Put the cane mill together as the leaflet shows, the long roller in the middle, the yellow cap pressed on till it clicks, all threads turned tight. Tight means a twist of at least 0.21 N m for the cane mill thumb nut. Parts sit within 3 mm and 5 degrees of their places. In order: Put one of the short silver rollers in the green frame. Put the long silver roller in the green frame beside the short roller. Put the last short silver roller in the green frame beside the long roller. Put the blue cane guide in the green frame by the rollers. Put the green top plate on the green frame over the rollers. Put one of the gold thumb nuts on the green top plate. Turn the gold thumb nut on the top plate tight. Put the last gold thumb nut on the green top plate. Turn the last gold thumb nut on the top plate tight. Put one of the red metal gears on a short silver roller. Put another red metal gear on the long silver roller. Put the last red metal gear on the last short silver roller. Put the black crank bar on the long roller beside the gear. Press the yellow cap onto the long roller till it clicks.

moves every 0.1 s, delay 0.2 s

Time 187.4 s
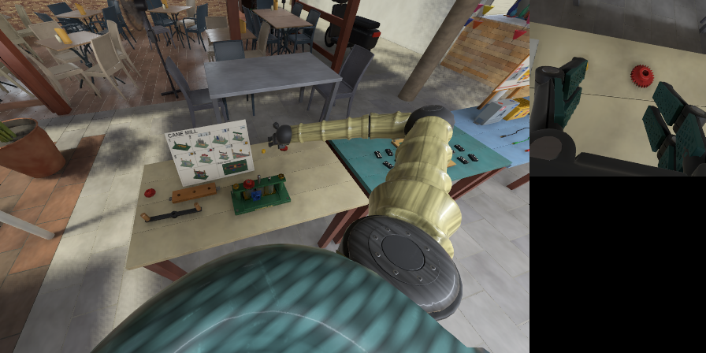C551 R520675453493574567599500511074e622584365 E467551

R520524541501503500500
R519523537501503500500
R514518528
R509512518500501500500
R504505508
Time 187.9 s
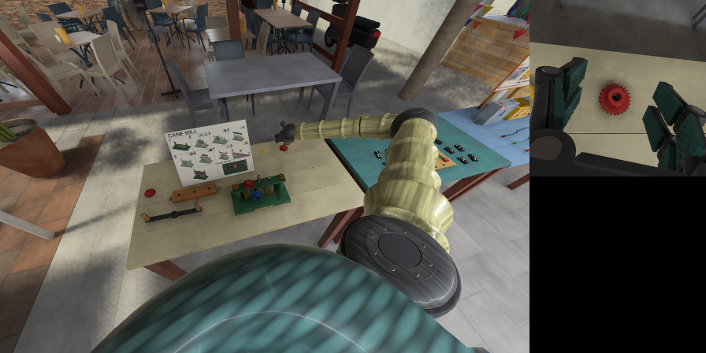C551 R531688474496574567600500506074e616589369 E467551

R501501502
hold
hold
R498508502501500499470
R496517505
R496521505
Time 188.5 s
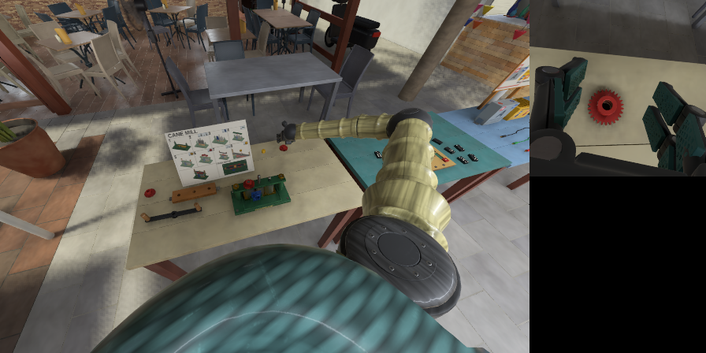C551 R532689477496574568600500505074e614590370 E467551

R497519503
R499515501
R500511500
R500506499
hold
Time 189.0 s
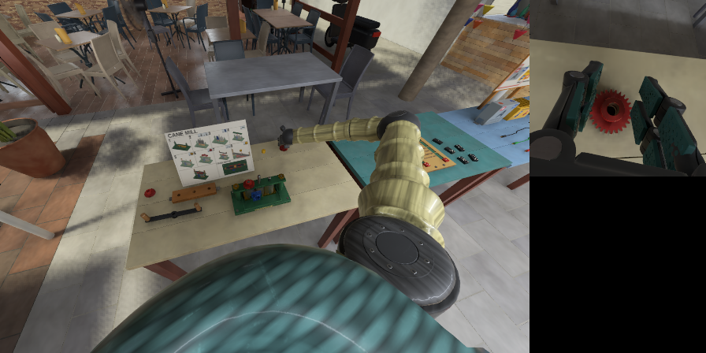C551 R531699479497573568600499505044e609594372 E467551

hold
R499499499500500500460
R499500499500500500460
R499500499500500500460
R500499499500500500470
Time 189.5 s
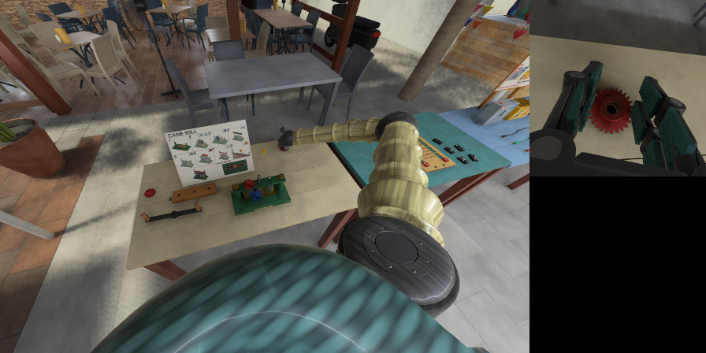C551 R531701479497573568600500505039e608594373 E467551

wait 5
R500499499
hold
hold
R499488497
R497478493500498500500
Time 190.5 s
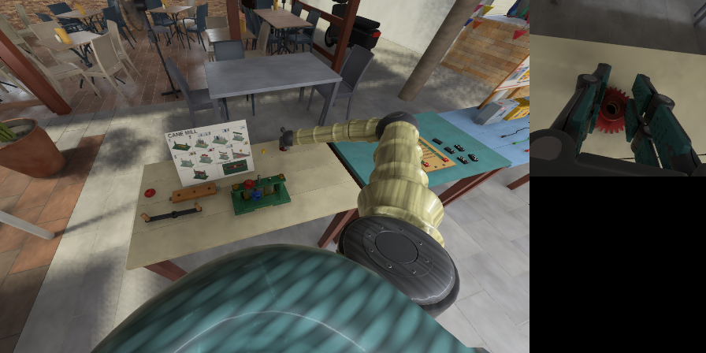C551 R531701479497573568600500505027e609594372 E467551

R491471480500494500500
R486471466500490500500
R482473458500487500500
R481476457500486500500e526492482
R481477457500485500500
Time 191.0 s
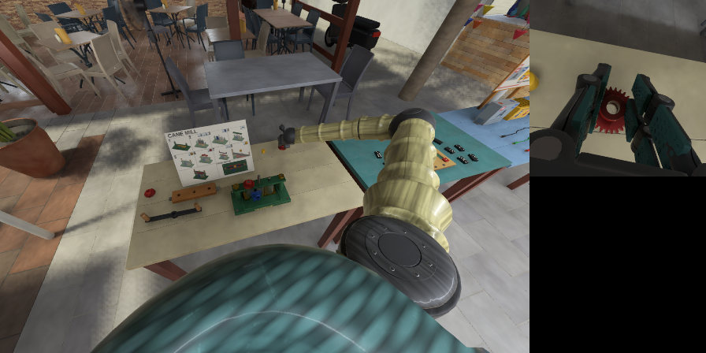C551 R526688466488573567598499518027e619587367 E467551

R482477457500485500500
R481476456500486500500
R480476456500486500500
R480477455500485500500
R481476455500485500500
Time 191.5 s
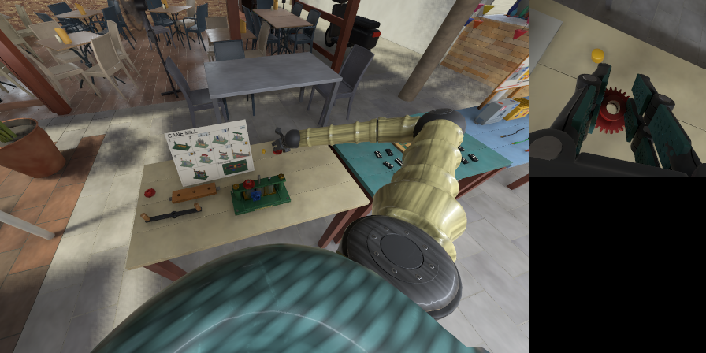C551 R516675442471573562590499543027e630583358 E467551

R481476456499486500500
R480476456499486500500
R480477456500485500500
R481477456500485501500
R481477455500486501500
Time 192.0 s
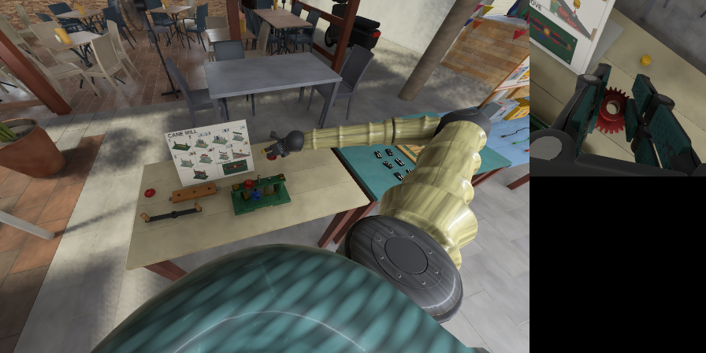C551 R506663418456573552575498566027e637580351 E467551

R481476455500486500500
R481477456499485500500
R480478456499485500500
R482489458500486500500
R484501462500487500500
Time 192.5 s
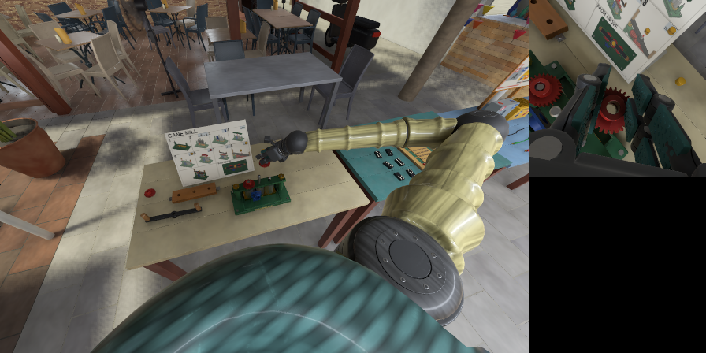C551 R496651395444573538555499583027e641578347 E467551

R488510474500491500500
R494514488500496500500
R498510496
hold
R500499499
